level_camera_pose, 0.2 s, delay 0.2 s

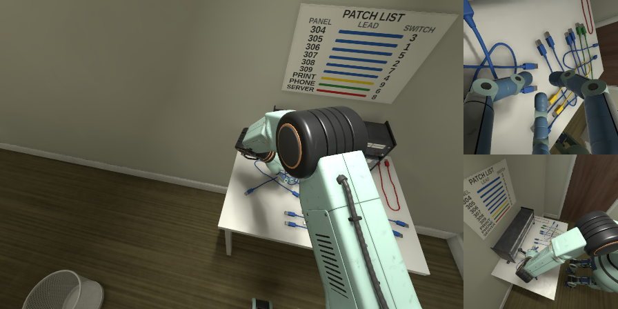R 243 653 428, 74 67 -2, 30 -37 -88, 25, tips 0 -21 147, 18 10 147, -18 11 147. Base. Camera 758, 0 79 62, 100 0 0
R561663357574567498530463412025t500500500i500500500m500500500 B500500500

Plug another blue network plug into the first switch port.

R562666351561569462483464408025
